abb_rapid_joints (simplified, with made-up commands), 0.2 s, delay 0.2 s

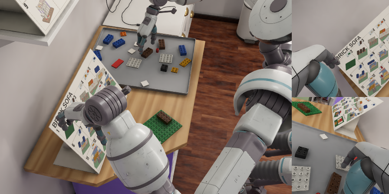R joints 127 49 -94 97 114 -56 -40, 753 -119 60, -1 1 -100, 15 99 1, 53, tips 21 7 153, 21 108 154, 9 54 93. L joints 53 76 27 108 79 -100 12, 579 605 302, 0 0 -100, -100 0 0, 119, tips 21 14 152, 30 -130 154, 6 -130 154. Torso joints 291. Base. Camera 107 1064 1183, 32 -58 -75, -87 -49 1
T_ROB_R: MoveAbsJ [127.5,48.6,-94.4,97.5,114.2,-56.4,-39.9], v10, fine, tool0;
T_ROB_R: g_MoveTo 53.3;
T_ROB_R: Set_thumb [21.3,7.4,152.9];
T_ROB_R: Set_index [21.4,108.0,154.3];
T_ROB_R: Set_middle [8.7,54.4,92.6];
T_ROB_L: MoveAbsJ [52.7,75.6,26.8,108.3,78.9,-100.0,11.6], v10, fine, tool0;
T_ROB_L: g_MoveTo 119.0;
T_ROB_L: Set_thumb [21.4,13.5,151.9];
T_ROB_L: Set_index [29.9,-129.6,153.6];
T_ROB_L: Set_middle [5.8,-130.1,154.5];
Set_torso [290.7];
Set_base [0.0,0.0,0.0];

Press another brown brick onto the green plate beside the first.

T_ROB_R: MoveAbsJ [127.1,48.4,-94.4,97.3,113.9,-56.5,-40.4], v10, fine, tool0;
T_ROB_R: Set_thumb [21.4,7.6,152.9];
T_ROB_R: Set_index [21.4,108.8,154.3];
T_ROB_R: Set_middle [8.7,54.4,92.7];
